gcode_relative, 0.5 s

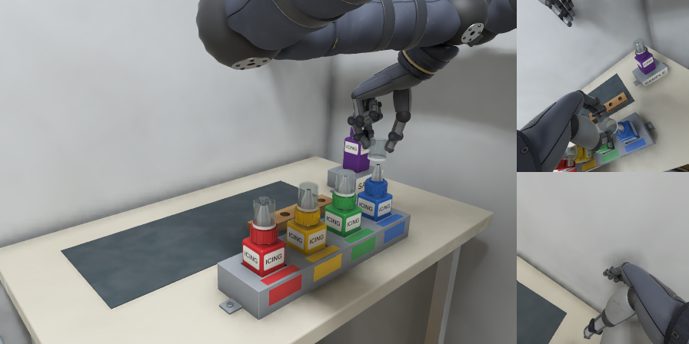R 680 -191 314, 0 0 -100, 100 0 0, 96, tips 15 -12 123, 21 106 124, 4 106 125, -13 107 122, -28 104 102. L 384 -128 173, 0 1 -100, -100 0 0, 23, tips 15 -27 124, 24 -65 125, 6 -64 126, -10 -43 56, -22 -42 51. Camera 21 504 374, 67 -66 -34, -70 -72 0

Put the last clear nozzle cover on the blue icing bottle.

T2 G91 G1 X-0.9 Y-2.4 Z-5.7 A0.0 B0.0 C0.0 S7.6
